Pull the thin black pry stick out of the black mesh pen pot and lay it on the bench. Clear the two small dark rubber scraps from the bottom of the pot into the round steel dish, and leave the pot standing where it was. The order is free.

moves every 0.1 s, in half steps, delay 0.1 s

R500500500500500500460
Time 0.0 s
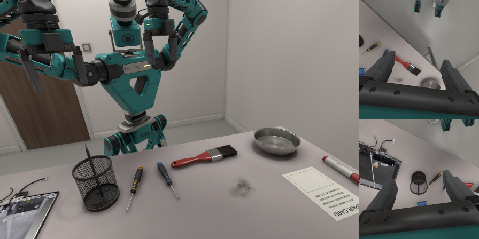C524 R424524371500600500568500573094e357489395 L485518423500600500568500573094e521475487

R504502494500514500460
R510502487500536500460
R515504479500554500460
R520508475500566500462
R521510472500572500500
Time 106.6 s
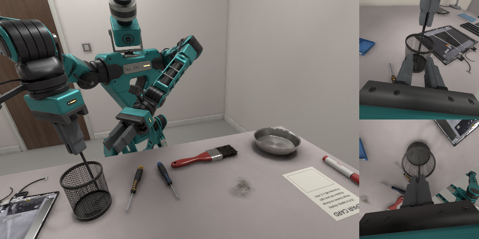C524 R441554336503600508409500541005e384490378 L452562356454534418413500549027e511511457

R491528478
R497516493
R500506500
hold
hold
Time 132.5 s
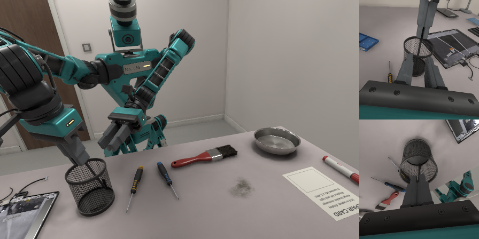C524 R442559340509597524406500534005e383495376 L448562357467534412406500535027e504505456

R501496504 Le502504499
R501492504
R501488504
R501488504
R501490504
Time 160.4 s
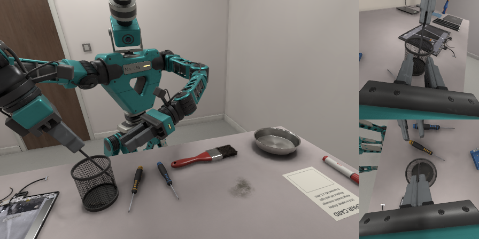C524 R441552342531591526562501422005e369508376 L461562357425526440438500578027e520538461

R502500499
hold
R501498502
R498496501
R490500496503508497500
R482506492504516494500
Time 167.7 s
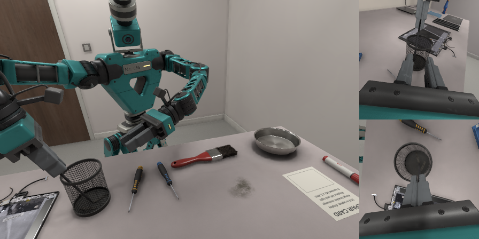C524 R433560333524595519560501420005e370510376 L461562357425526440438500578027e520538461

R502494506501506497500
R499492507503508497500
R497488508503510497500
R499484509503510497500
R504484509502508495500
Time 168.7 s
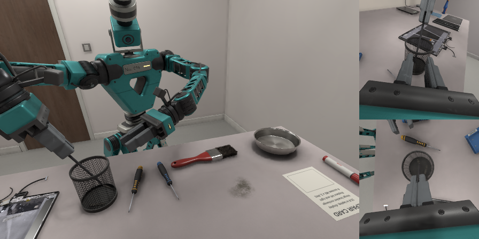C524 R437552338534592521549502413005e366513377 L461562357425526440438500578027e520538461

R506498504
hold
R501500502
hold
hold
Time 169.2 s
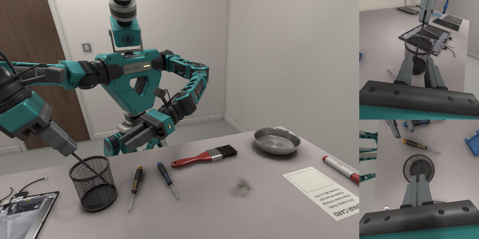C524 R438552339535591521548502413005e366512377 L461562357425526440438500578027e520538461

R503500503500498500500
R506500504500496500500
R509500505500496500500
R509500507500496500500
R510500509500496500500
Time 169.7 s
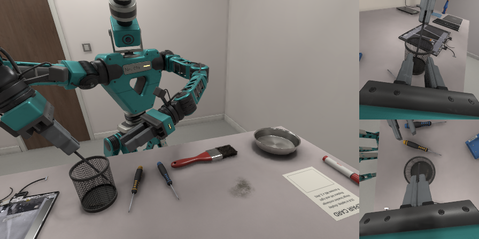C524 R440552341534591522551502414005e367512377 L461562357425526440438500578027e520538461

R509500507
R506502504
hold
hold
R503502501
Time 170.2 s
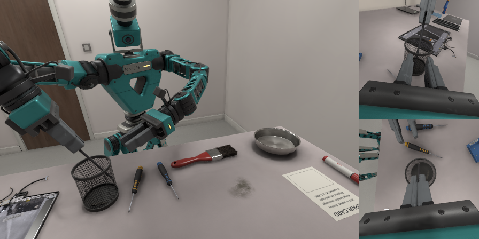C524 R441552341534591522552502414005e367511377 L461562357425526440438500578027e520538461

R503500503
hold
hold
R502500499
R503500501
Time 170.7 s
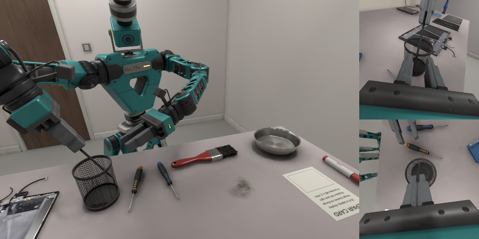C524 R442552342534591522552502414005e367511377 L461562357425526440438500578027e520538461

hold
R500498500
R500496500
R499496498500498500500
R494500491501490497500
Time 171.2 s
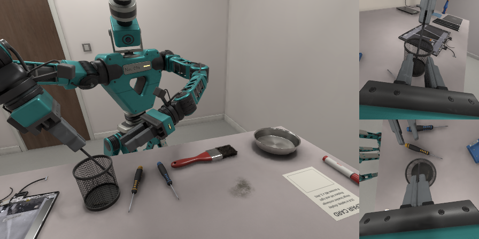C524 R442551342534591523552502415005e368511377 L461562357425526440438500578027e520538461

R489506483504482494500
R489520478506478493500
R494534481506478493500
R500540483506476493500
R503540486506476493500
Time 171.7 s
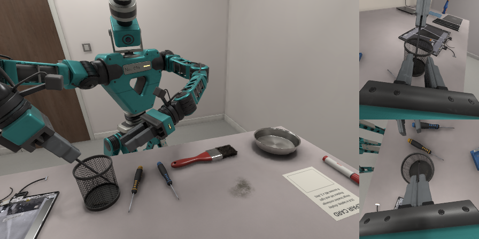C524 R440559336533587536570502429005e373511374 L461562357425526440438500578027e520538461

R506532489505482496500
R506520493503488497500e527492491
R504508499501492497500 L500500500
R502502499
hold
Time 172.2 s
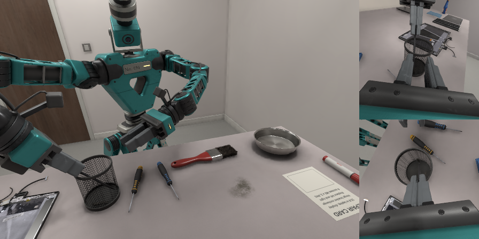C524 R441562335532586541576502435005e379510372 L461562357425526440438500578027e520538461

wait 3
R500498500
R498498501
R498498501
hold
hold
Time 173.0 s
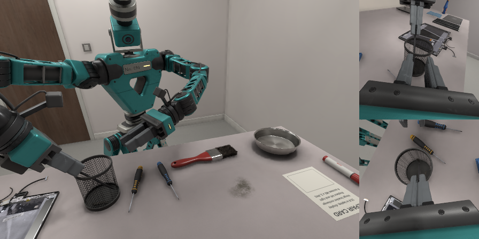C524 R441562335532586540576502435005e379510372 L461562357425526440438500578027e520538461

R504502500500498500500
R509502501500496500500
R510502503e511488500
R506500504
R503500503
R503500501500498500500
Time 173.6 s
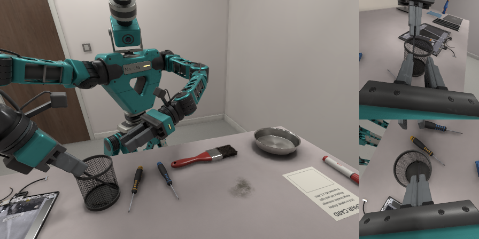C524 R443562336531586541577502437005e381508372 L461562357425526440438500578027e520538461

R503500501500492500500
R504496500500488500500
R505496502500486500500
R505496502500484500500
R504496500500484500500e527486498
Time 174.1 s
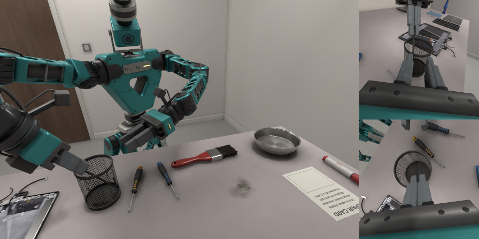C524 R444562336527586544583502445005e385507371 L461562357425526440438500578027e520538461

R504494500500484500500
R505494502500484500500
R503496503500486500500e525490497
R503498501
R502498499500498500500
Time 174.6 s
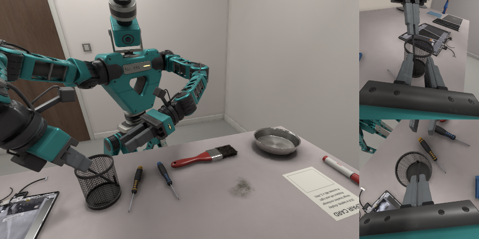C524 R445561337521586547590502457005e391504370 L461562357425526440438500578027e520538461

R500500500
hold
hold
hold
hold
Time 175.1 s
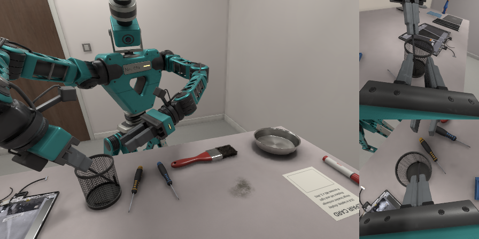C524 R445560337520586547590502457005e391504370 L461562357425526440438500578027e520538461

hold
L483500494497494503500
L467498487496488506500
L460498486494482507500
L465500484491476506500
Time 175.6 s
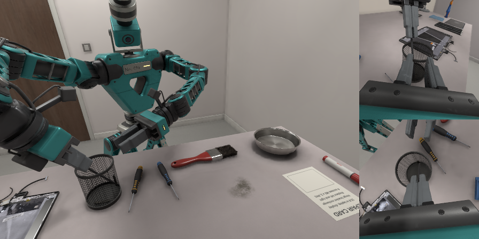C524 R445561337521586547590502457005e391504370 L455561354429522433431500573027e519540460

L471502486490474508500
L476502488490474508500
L485502489490476508500
L490504491492480507500
L495504493495486504500
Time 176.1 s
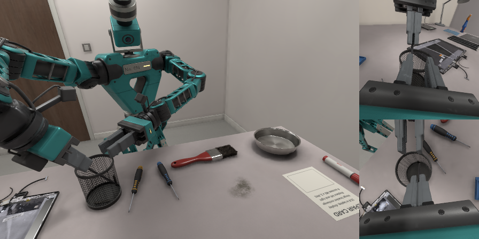C524 R445561337521586547590502457005e391504370 L449562351445511417416500555027e516547460

L499504496496490501500
hold
L499502498
hold
hold
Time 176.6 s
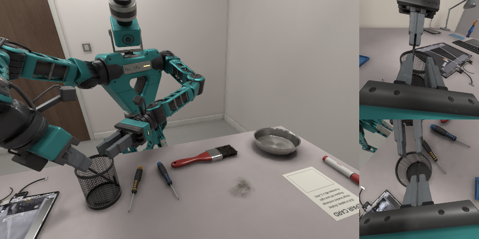C524 R445560337520586547590502457005e391504370 L449562351449509414414500551027e515549460

hold
L500504500
hold
R500500500500498500500
R504502499498494501500
R506504500496488501500
R509504501494486502500
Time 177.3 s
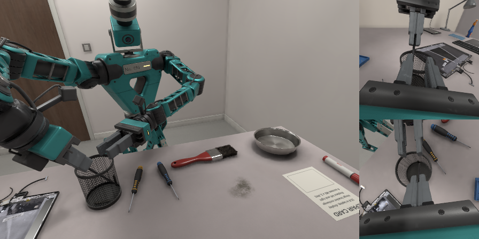C524 R446561337518587547592502462005e393504370 L449562351449509414414500551027e515549460

R510504503493484503500
R510502504494486502500
R508502503496490501500
hold
R500500500498498501500
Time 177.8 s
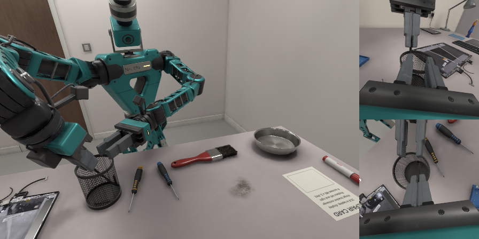C524 R448561337511589544596502472005e396503370 L449562351449508414414500551027e515549460

R500500500
hold
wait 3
R499502498
hold
hold
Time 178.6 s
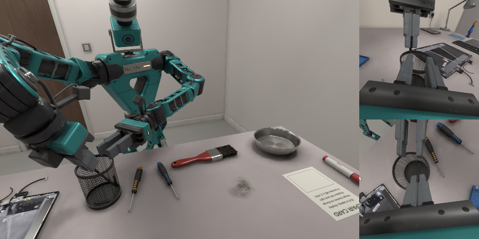C524 R448562337511589544596502472005e396503370 L449562351449508414414500551027e515549460

hold
R503500501
R503500503
R503500503
R501500502
R499498503
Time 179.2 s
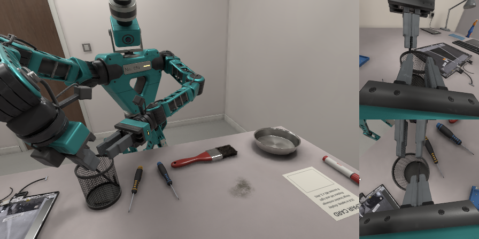C524 R448562338511589544596502472005e396502370 L449562351449508414414500551027e515549460

R499496503
R497496503
R497496503
R497496503
R497496503
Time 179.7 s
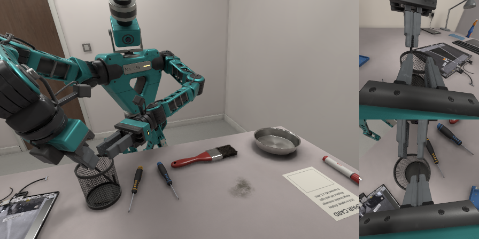C524 R447560338511590543596502472005e395502371 L449563351449508414414500551027e515549460

R497496503
R497496503
R497498503
R495498504504502499500
R491500506504514499500
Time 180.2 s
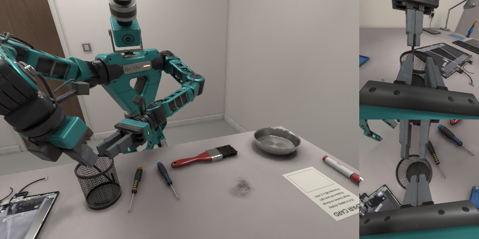C524 R447560339511589544596502471005e393502371 L449562351449508414414500551027e515549460

R489504504502526499500
R487508505500532500500
R485508506502534499500
R488506507502532499500
R490506506502526499500
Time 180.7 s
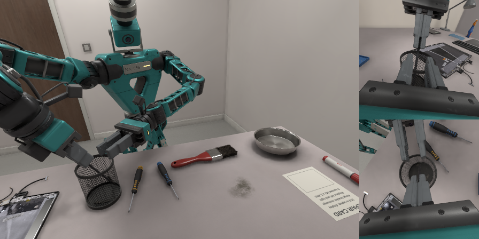C524 R443561341524589539583501445005e381502374 L449562351449509414414500551027e515549460

R495504504501514502500
R498502501503506501500
hold
hold
R501500502500498500500
